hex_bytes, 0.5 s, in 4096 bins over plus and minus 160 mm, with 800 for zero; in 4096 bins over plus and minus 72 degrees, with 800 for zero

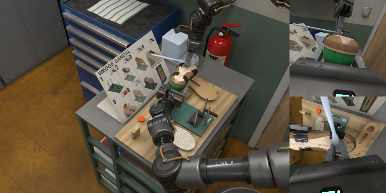R 197 831 962, -18 95 -24, 14 27 95, 17. L 147 855 852, 42 5 91, 90 13 -42, 74. Base. Camera 1096, 0 74 67, 100 0 0

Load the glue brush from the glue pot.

79F90081480F804801FFB800800800800800800689800800800
